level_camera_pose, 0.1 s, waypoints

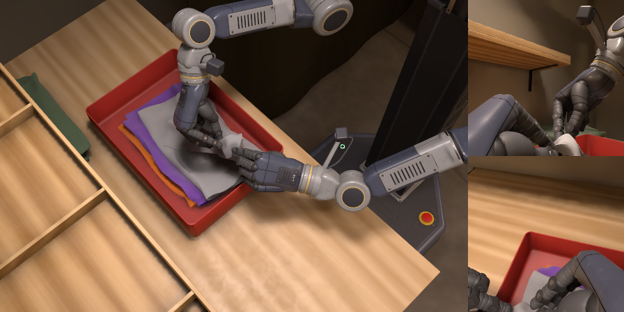R -72 939 540, 52 81 -25, -73 27 -62, 0, tips 14 39 125, 24 47 125, 6 49 127, -10 43 56, -22 42 51. L -22 940 515, -70 43 57, 67 67 32, 0, tips 15 -42 125, 16 -54 126, 6 -45 63, -10 -43 56, -22 -42 51. Base. Camera 1079, -3 88 47, 100 4 0
R482735385552581475427527438000t500500500i500500500m500500500r500500500l500500500 L494735379430543557567567532000t500500500i500500500m500500500r500500500l500500500 B500500500

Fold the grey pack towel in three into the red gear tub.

R482735385552582475427527438000t502502497i500510501m500509498r500498507l501498506 Lt507453472i511546468l501501501
